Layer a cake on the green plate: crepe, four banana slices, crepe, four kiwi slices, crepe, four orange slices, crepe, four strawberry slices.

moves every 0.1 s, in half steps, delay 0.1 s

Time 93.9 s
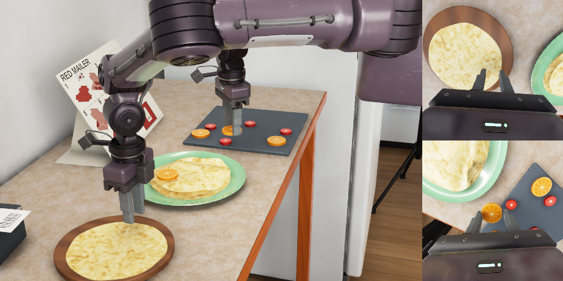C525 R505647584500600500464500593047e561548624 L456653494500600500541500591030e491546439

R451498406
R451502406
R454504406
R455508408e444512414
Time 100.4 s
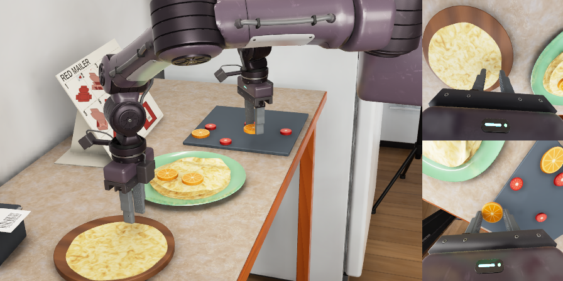C525 R518648588500600500464500593047e571548630 L456653494500600500541500591030e491546439

R410496445
R410498445
R409502446e421506423
R409506446e425506412
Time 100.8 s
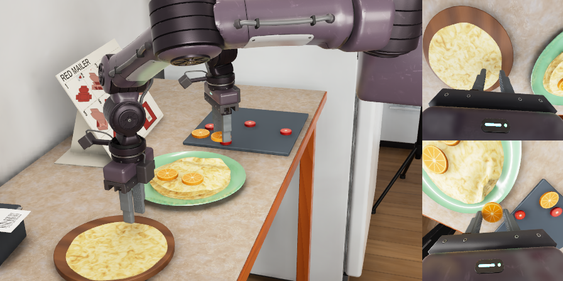C525 R498647575501600500464500593047e552550616 L456653494500600500541500591030e491546439

R410516447
R421528451
R452538470
R481540490500500503516
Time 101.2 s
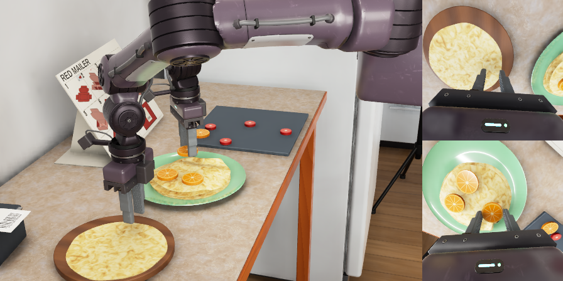C525 R478652563501600500464500593047e538553595 L456653494500600500541500591030e491546439

R497526503
hold
hold
R504498502
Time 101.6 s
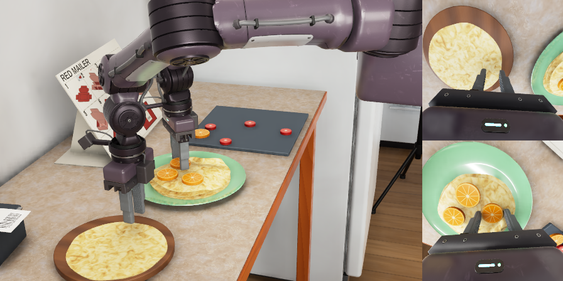C525 R475657561500600500464500593060e536557591 L456653494500600500541500591030e491546439

hold
hold
hold
hold
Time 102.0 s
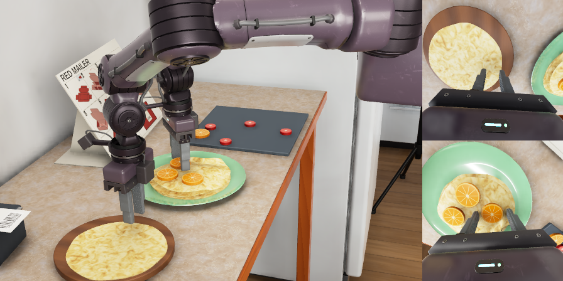C525 R475657561500600500464500593063e536557591 L456653494500600500541500591030e491546439

R505474506
R507452518
R515454547
R521468576
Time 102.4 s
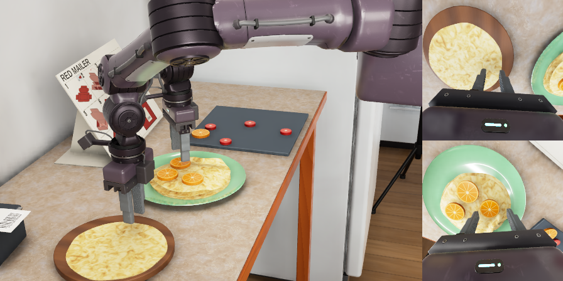C525 R475651564500600500464500593063e537554594 L456653494500600500541500591030e491546439

R523482590e527482548
R524490595e527484545
R525494593
R524496592
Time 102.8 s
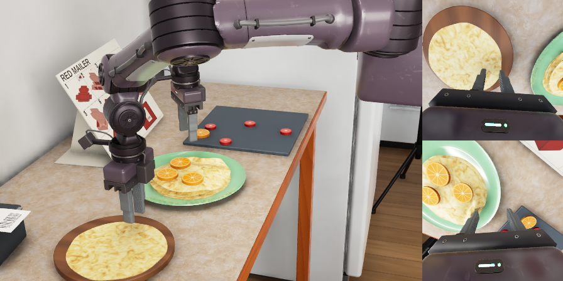C525 R479647584500600500464500593063e544549606 L456653494500600500541500591030e491546439

R525502591
R524506592
R523514590
R521524582
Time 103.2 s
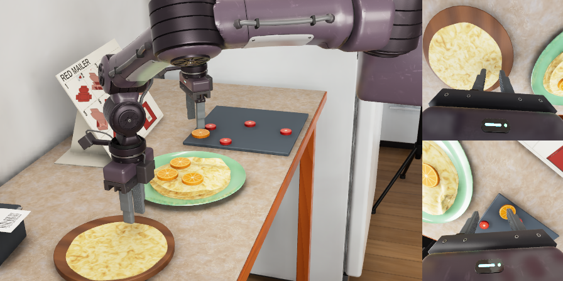C525 R484648605500600500464500593063e551549615 L456653494500600500541500591030e491546439

R515532553e500514500
R508532522
R503518503
hold
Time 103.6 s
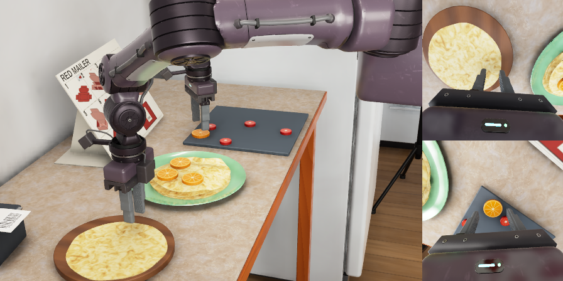C525 R486655615500600499464501593063e553552617 L456653494500600500541500591030e491546439

hold
hold
hold
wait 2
R503498497
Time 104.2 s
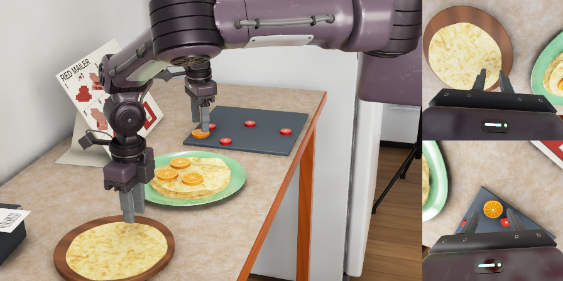C525 R486655615500600500464500593063e553552617 L456653494500600500541500591030e491546439

hold
hold
hold
R503522500
R502542499500500500484
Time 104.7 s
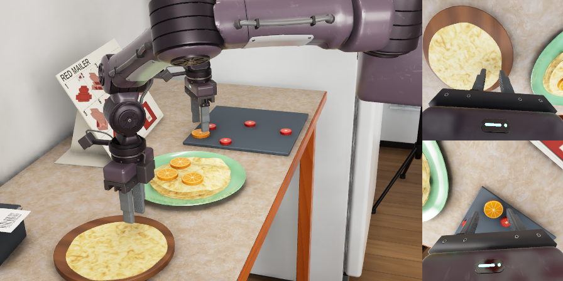C525 R486655614500600500464500593063e553552617 L456653494500600500541500591030e491546439

R503532497
hold
hold
hold
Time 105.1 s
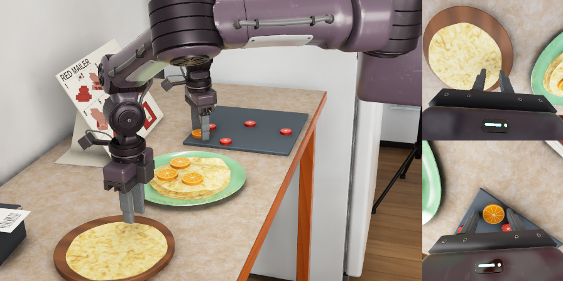C525 R485662614500600500464500593061e552556616 L456653494500600500541500591030e491546439

hold
R503498500500500500497
hold
R503496497
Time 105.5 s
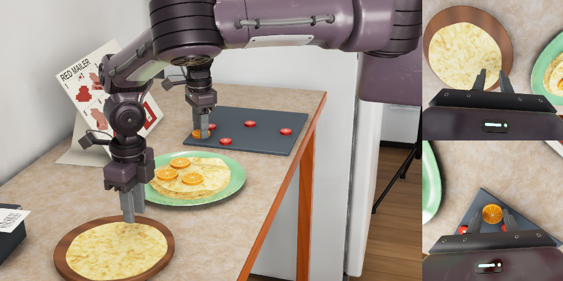C525 R486661614500600500464500593046e552556616 L456653494500600500541500591030e491546439

R503474497
R504450489
R505440459
R507444424
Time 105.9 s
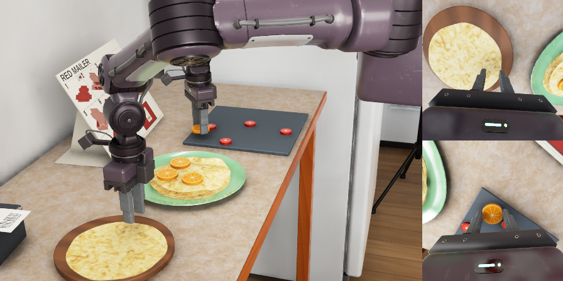C525 R486656613500600500464500593046e553553617 L456653494500600500541500591030e491546439

R508462403e484480484 Le499502508
R507480393
R508492390
R508496390
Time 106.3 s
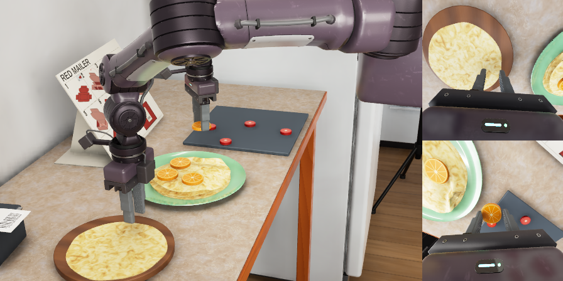C525 R487648593500600500464500593046e552548616 L456653494500600500541500591030e491546439

R508502390
R508506390e458508452
R507518393
R508530403
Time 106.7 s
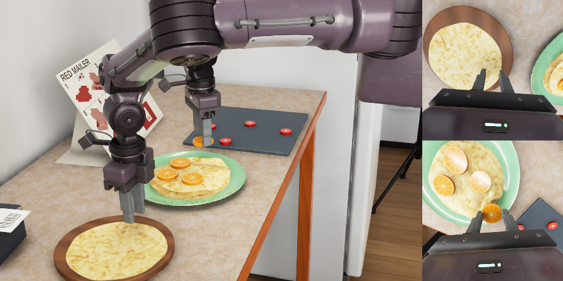C525 R488648569500600500464500593046e545550608 L456653494500600500541500591030e491546439

R507540440
R505540478500500500518
R503524497
hold
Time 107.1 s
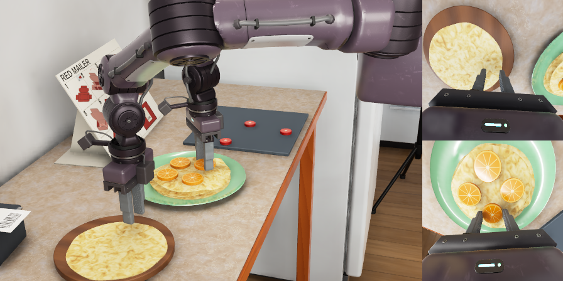C525 R489656554500600500464500593046e540556599 L456653494500600500541500591030e491546439

hold
R503498500
hold
hold
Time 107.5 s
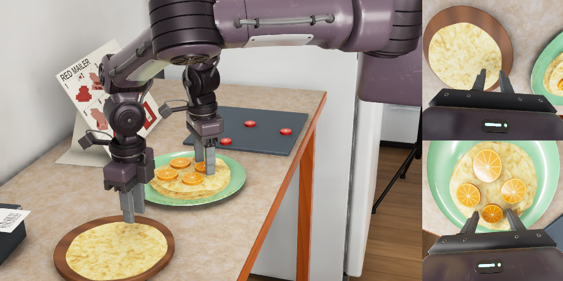C525 R489657554500600500464500593064e540556599 L456653494500600500541500591030e491546439

hold
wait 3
R504500502
hold
R504498502
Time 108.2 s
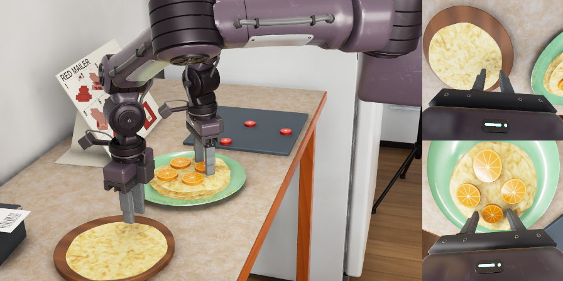C525 R489657554500600500464500593064e540556599 L456653494500600500541500591030e491546439

hold
hold
R508476506 L503518500
R517456517500500500482 L503538500
R539456541 L504538499
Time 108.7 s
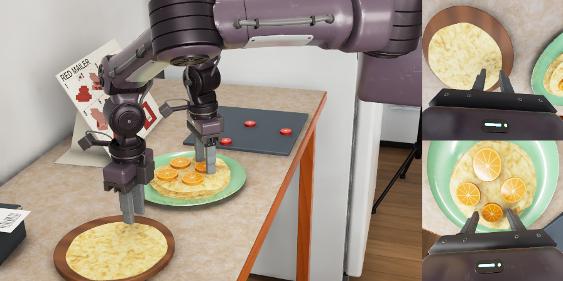C525 R490655555500600500464500593064e540555600 L456655494500600500541500591030e490547440

R561468561e545476567 L504524502
R571480571e556482571 L503510503
R573490572e562488566 L504502502500500500490
R570494572e567490562 L503504500500500500490
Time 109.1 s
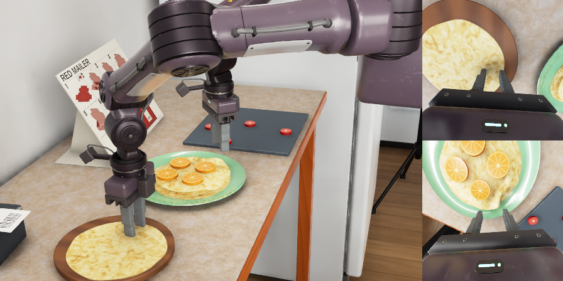C525 R501648567500600500464500593046e550550614 L456660494500600500540500591030e490550441

R571498571e570492554 L503504500500500500490
R571498571
R570498572
R570500572 L504504499500500500490
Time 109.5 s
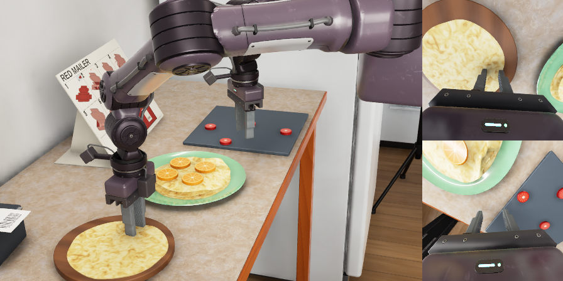C525 R516647583500600500464500593046e567548628 L456660494500600500541500591020e490550441

R570502572 L503504497500500500490
R571504571e590498527 L503504497500500500495
R570506569e589498520
R566514567e584504514
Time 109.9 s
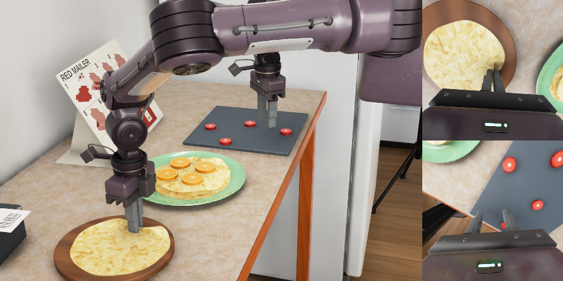C525 R531648600500600500464500593046e588548636 L456660494500600500541500591004e490550441

R562522563 L503504497
R544530541
R520532518
R504520505
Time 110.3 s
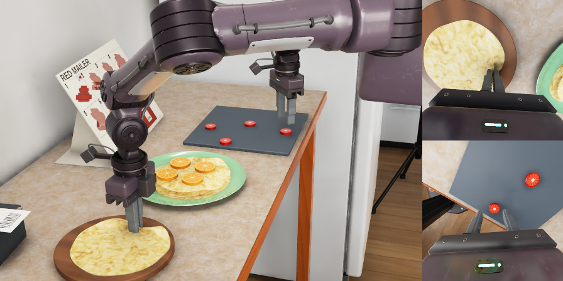C525 R544653613500600500464500593046e604549638 L456660494499600500541500591004e490550441

hold
R500498497
hold
hold
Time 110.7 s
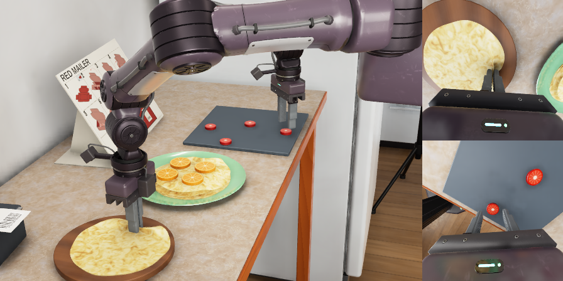C525 R544655614500600500464500593046e604550638 L456660494500600500541500591004e490550441

hold
R499498496
R498498494
hold
hold
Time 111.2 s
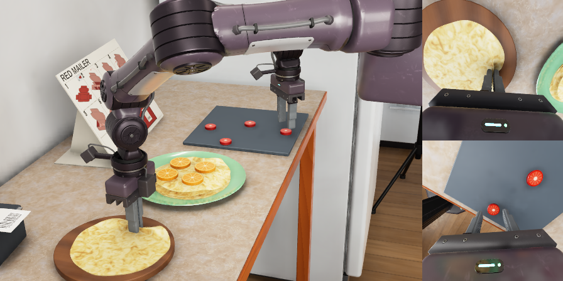C525 R544655613500600500464500593046e604550638 L456660494500600500541500591004e490550441

hold
L504470502
L506436508
L507418515
L511416517e503458503
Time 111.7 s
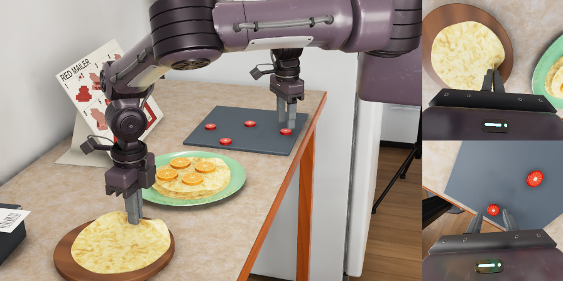C525 R544655613500600500464500593046e604550638 L456654495500600500541500591004e490547440

L513414523
L514414533
L517414543
L521418550e499460537
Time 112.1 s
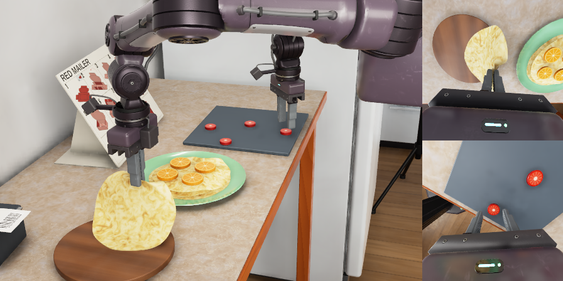C525 R544655613500600500464500593046e604551638 L458635501499600500541500591004e491538440

L525430562e501452554
L528452568e500462562
L531492565e496490561
L531526563
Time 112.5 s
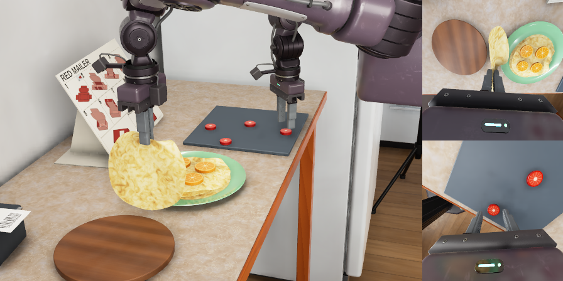C525 R544655613500600500464500593046e604550638 L463620514500600500541500591004e491529449

L530538561
L531534563
L533530566
L536530569
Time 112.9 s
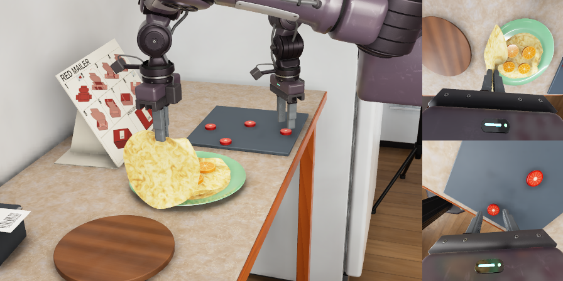C525 R544655613500600500464500593046e604550638 L469627529500600500541500591004e490533462

L536534569e509520573
L535540567e511530574
L532544564e512546568
L530548561e518544568
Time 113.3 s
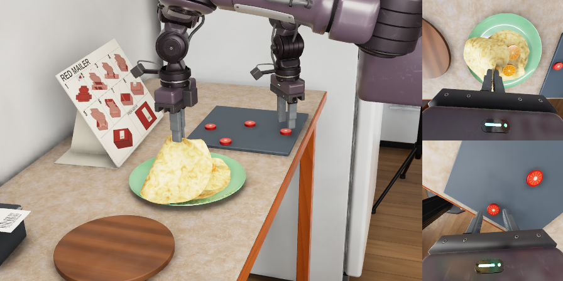C525 R544655613500600500464500593046e604550638 L477635545500600500541500591004e491538477

R500498497 L530544561e524536571
L532536561e529530570
L533532559
L528528552
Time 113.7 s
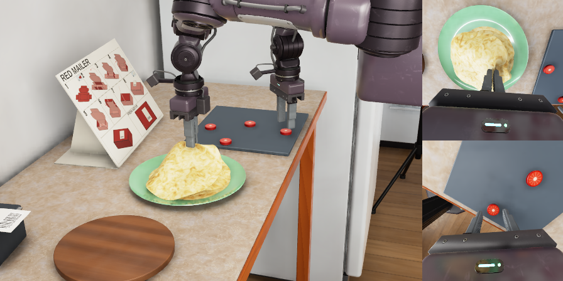C525 R544655613500600500464500593046e604550638 L483645560500600500541500591004e496547492

L514532527
L503538500
L496536485
L494526484500500500506
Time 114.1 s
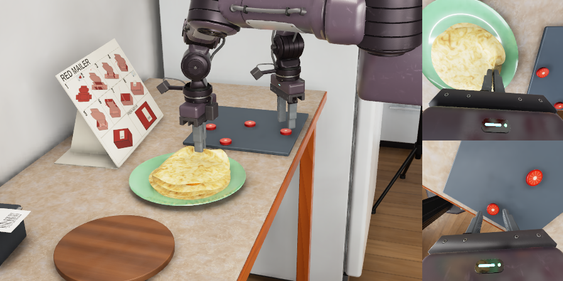C525 R544655614500600500464500593046e604550638 L486653567500600500541500591004e500553500

L497514490
hold
hold
L502498496501500502497
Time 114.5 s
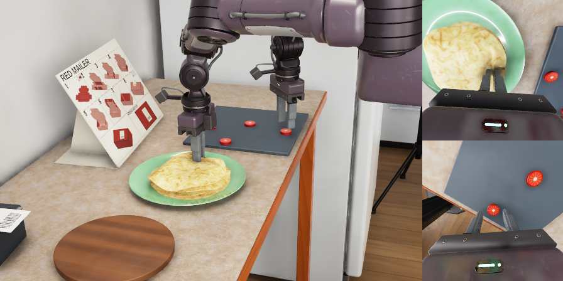C525 R544655613500600500464500593046e604550638 L485657566500600500541500591009e500555500

hold
hold
L502498496500500500509
hold
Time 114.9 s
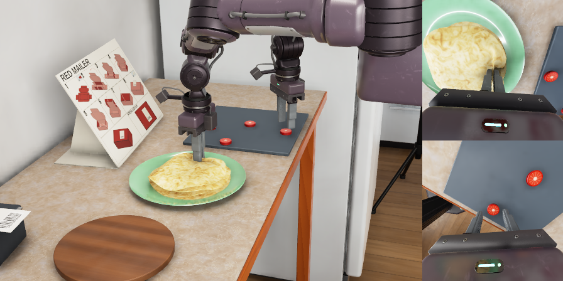C525 R544655613500600500464500593046e604550638 L485657565499600500541500591003e500555499

hold
hold
hold
L500498497502500499505
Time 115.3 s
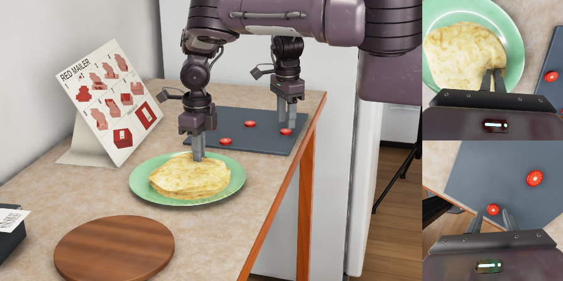C525 R544655613500600500464500593046e604550638 L486657566499600500541500591008e500555499

L503498500
L504500502500500500508
L505500503
L505498506500500500508
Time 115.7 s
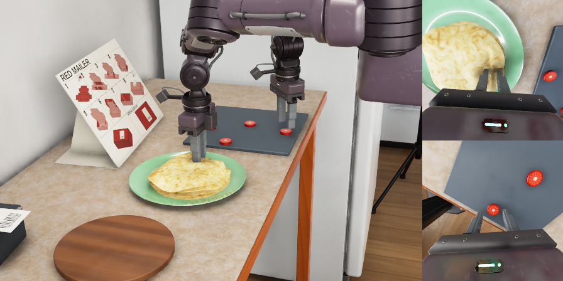C525 R544655613500600500464500593046e604550638 L486657566500600500541500591021e500555500

L506498508
L507498505
L504498502
hold
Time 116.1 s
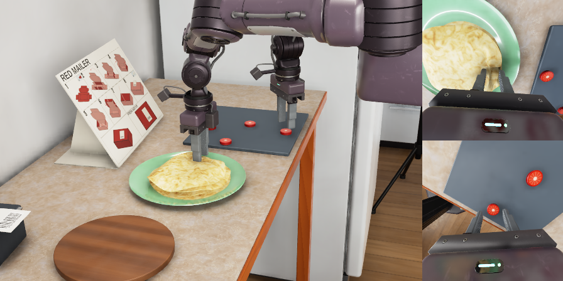C525 R544655613500600500464500593046e604550638 L487657568500600500541500591029e501556502

L503500497
hold
hold
hold
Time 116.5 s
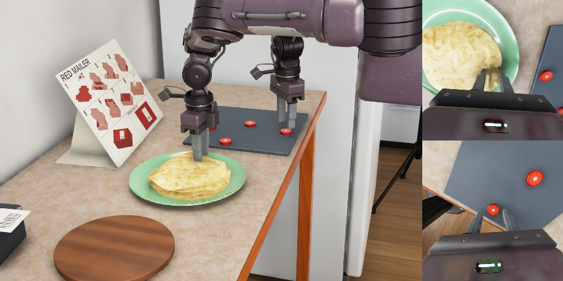C525 R544655613500600500464500593046e604550638 L487657569500600500541500591029e502556502

L501498494
L499498493
hold
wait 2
R502522499
